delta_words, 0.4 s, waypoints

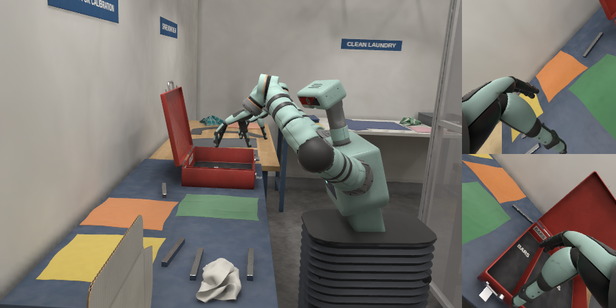R 102 316 1669, 0 100 0, -100 0 1, 81, tips 13 -10 103, 18 89 104, 3 90 105. L 16 264 1268, 0 100 0, 100 0 -1, 81, tips 13 10 103, 18 -89 104, 3 -90 105. Base. Camera 528, 1 23 97, 100 -4 0

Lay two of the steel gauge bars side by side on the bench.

R away 1 tipaway 0 L right 0 tipaway 0 B528547482
